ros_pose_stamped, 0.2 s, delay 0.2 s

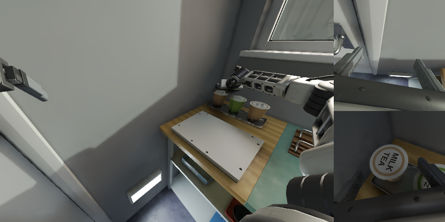R 532 -692 940, 60 -50 -62, -64 -77 0, 105. L 425 136 1114, 73 5 -68, 6 -100 0, 100. Base. Head -29 32. Camera 118 -43 1207, 74 -41 -53, -48 -87 0
right_pose: {position: {x: 0.5316, y: -0.6919, z: 0.9398}, orientation: {x: 0.847, y: -0.307, z: 0.408, w: 0.148}}
right_gripper: {position: 0.1054}
left_pose: {position: {x: 0.4248, y: 0.1355, z: 1.1139}, orientation: {x: -0.916, y: -0.029, z: -0.401, w: 0.014}}
left_gripper: {position: 0.1000}
base: {forward: 0.0000, left: 0.0000, turn_left: 0.000}
head: {pan: -0.506, tilt: 0.559}

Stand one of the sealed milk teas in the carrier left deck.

right_pose: {position: {x: 0.5576, y: -0.7102, z: 0.9140}, orientation: {x: 0.847, y: -0.306, z: 0.409, w: 0.149}}
right_gripper: {position: 0.0999}
left_pose: {position: {x: 0.4253, y: 0.1355, z: 1.1136}, orientation: {x: -0.916, y: -0.029, z: -0.400, w: 0.014}}
head: {pan: -0.504, tilt: 0.559}
